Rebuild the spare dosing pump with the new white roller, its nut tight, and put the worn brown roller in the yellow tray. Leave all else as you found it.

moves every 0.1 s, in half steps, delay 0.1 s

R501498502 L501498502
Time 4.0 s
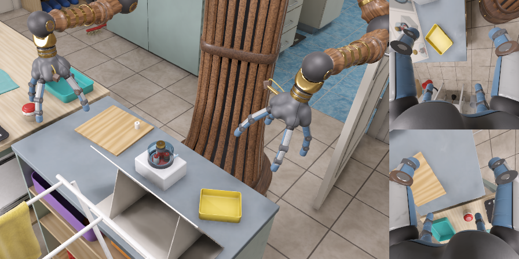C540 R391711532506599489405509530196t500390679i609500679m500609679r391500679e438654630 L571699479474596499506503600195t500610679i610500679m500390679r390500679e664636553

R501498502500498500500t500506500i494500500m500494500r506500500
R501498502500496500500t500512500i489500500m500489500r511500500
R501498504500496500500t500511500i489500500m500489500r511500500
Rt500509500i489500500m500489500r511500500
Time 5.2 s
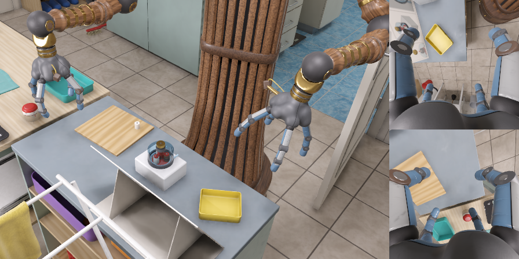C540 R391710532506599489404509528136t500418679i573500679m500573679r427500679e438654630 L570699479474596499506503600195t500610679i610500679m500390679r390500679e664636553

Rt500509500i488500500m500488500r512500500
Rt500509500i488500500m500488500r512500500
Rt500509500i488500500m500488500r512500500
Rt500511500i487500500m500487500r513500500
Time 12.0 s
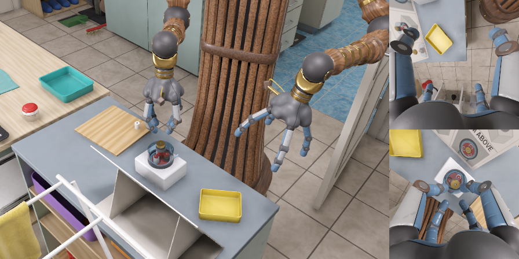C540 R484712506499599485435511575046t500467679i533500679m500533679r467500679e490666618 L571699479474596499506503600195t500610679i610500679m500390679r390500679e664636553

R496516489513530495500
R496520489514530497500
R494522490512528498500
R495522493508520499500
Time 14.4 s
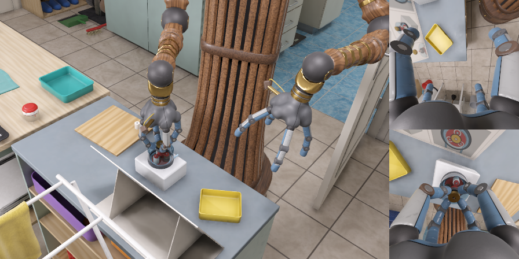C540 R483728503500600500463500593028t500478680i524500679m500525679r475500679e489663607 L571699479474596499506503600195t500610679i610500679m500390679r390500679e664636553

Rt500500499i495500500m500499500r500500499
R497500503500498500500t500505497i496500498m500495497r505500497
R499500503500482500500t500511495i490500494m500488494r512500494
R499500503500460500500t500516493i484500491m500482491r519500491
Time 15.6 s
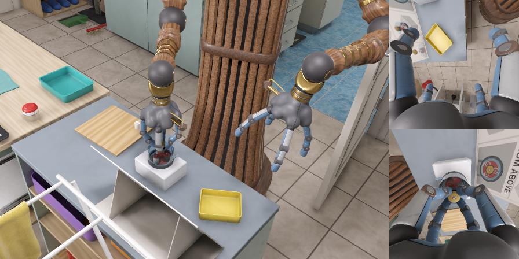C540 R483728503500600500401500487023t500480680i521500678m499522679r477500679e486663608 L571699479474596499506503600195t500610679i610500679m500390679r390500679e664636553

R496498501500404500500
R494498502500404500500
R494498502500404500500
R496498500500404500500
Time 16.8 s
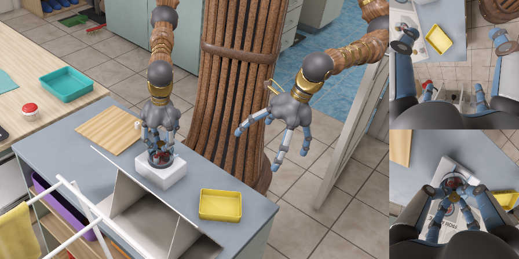C540 R483728503500600501572501430023t500480680i521500678m501522679r478500679e478661607 L571699479474596499506503600195t500610679i610500679m500390679r390500679e664636553

R498498501497404499500
R498498501500404500500
R500498500500404500500
R500498500500404500500
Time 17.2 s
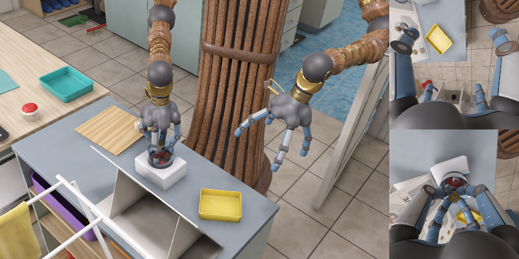C540 R483728503500600501600500497023t500480680i522500678m501523679r478500678e475661607 L571699479474596499506503600195t500610679i610500679m500390679r390500679e664636553

R500498500499402498500i481498489m499480489r518501490
R499498503499400498500e472490494
R499498503497400499500t500513493i484498492m499483491r515501492
R499498503500400500500t500506497i493499497m500493497r507500497
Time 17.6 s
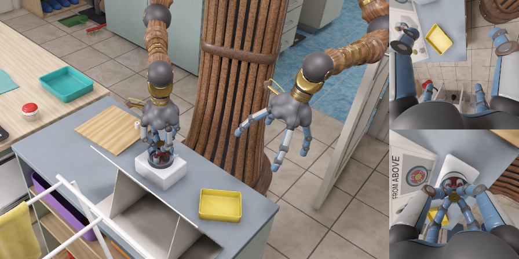C540 R483728503500600501574500567023t500480680i521500678m500523679r478500679e470660607 L571699479474596499506503600195t500610679i610500679m500390679r390500679e664636553

R501498502500402500500t500499500i501500500m501500500r501500500
R499498503499434498500t500499500i501500500m501501500r499500500
R499498503499474498500t500498500i502499500m501501500r499500500
R499498503500496500500t500498499i502499499m501502499r498501499
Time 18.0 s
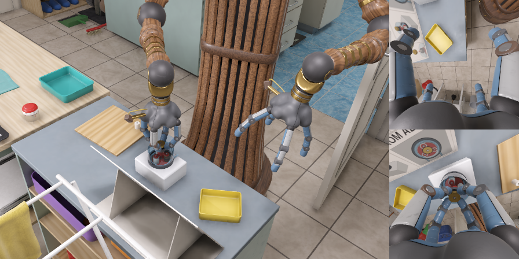C540 R483727503500600500525500597027t500478680i523501679m500525680r476499679e467659606 L571699479474596499506503600195t500610679i610500679m500390679r390500679e664636553

Rt500495499i505499499m500504499r496501499
Rt500494499i506500500m500505499r494500499
Ri504500501m499503500r496500500
R499500503500528500500t500498500i501500501m499501500r499500501
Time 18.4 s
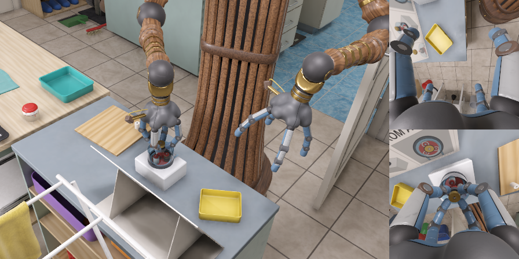C540 R483727503499600500525500597035t500474679i527500678m501528679r473500678e467659606 L571699479474596499506503600195t500610679i610500679m500390679r390500679e664636553

R499500503500570500500
R500498504500594500500m500499500
R500498504500598500500
R499498503498598501500
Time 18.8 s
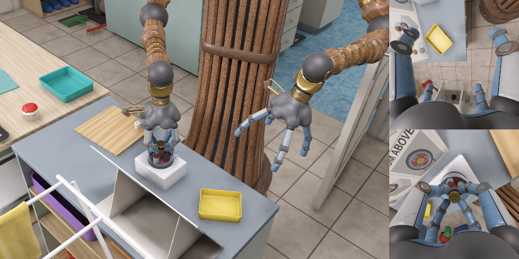C540 R483727503500600501571500570038t500471679i528500679m500529679r472500679e471660607 L571699479474596499506503600195t500610679i610500679m500390679r390500679e664636553

R499498503500598500500
R499498503500596500500
R498498501500596500500
R499500503500598500500
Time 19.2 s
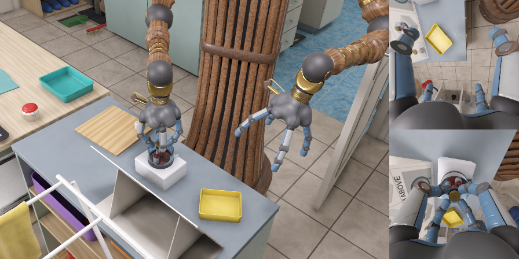C540 R483727503500600500600500503037t500471679i528500679m500528679r472500679e476661607 L571699479474596499506503600195t500610679i610500679m500390679r390500679e664636553

R499500503500598500500
R500498504500596500500
R499498503500596500500
R499498503500598500500
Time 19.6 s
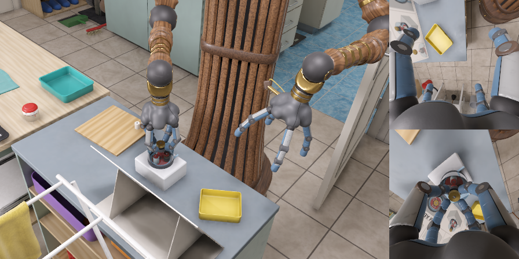C540 R483727503501600500575500434037t500471679i528500679m500528679r472500679e479662607 L571699479474596499506503600195t500610679i610500679m500390679r390500679e664636553

R499498503500598500500
R499498503500596500500
R499498503500596500500
R499498503500596500500
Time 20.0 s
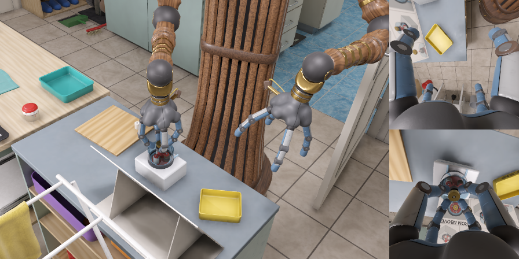C540 R483727503501600500509500400037t500471679i528500679m500528679r472500679e482662607 L571699479474596499506503600195t500610679i610500679m500390679r390500679e664636553

R499498503500598500500
R499498503500598500500
R499498503500596500500
R499498503500596500500
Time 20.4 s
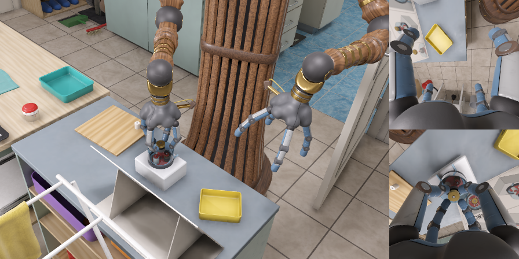C540 R483727503500600500438500421037t500471679i528500679m500528679r472500679e485662607 L571699479474596499506503600195t500610679i610500679m500390679r390500679e664636553

R499498503500598500500e502500495
R499498503500598500500
R497498503498596501500
R499498503498596501500
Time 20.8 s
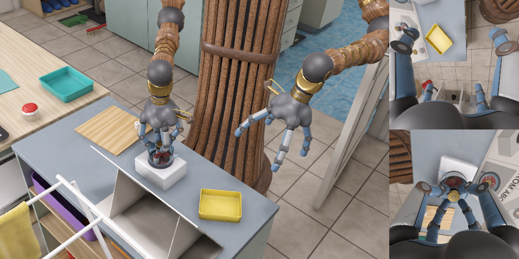C540 R483727503500600500401500485037t500471679i528500679m500528679r472500679e486663608 L571699479474596499506503600195t500610679i610500679m500390679r390500679e664636553

R501498502500598500500
R499498503500598500500
R499498503500596500500
R499498503500596500500
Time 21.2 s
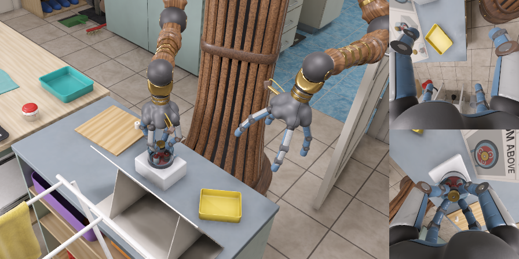C540 R483727503500600500417500556037t500471679i528500679m500528679r472500679e488663607 L571699479474596499506503600195t500610679i610500679m500390679r390500679e664636553

R499498503500586500500t500505500i495500500m500496500r505500500
R499498503500560500500m500495500r506500500
R499498503500532500500t500505500i495500500
R499498503498508501500t500505500i494500500m500495500r506500500
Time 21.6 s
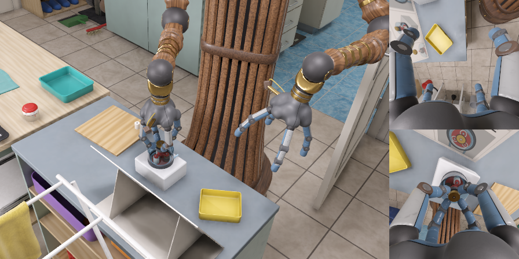C540 R483727503500600500459500591030t500476679i524500679m500525679r476500680e490663607 L571699479474596499506503600195t500610679i610500679m500390679r390500679e664636553

R499498503498486501500t500505500i495500500m500495500r501500499
R499500503500464500500t500501500i499500500m500499500r503500499
R499500503500444500500t500504497i494500496m500494496r508500495
R499500503500424500500t500507495i489500493m500489493r514500493
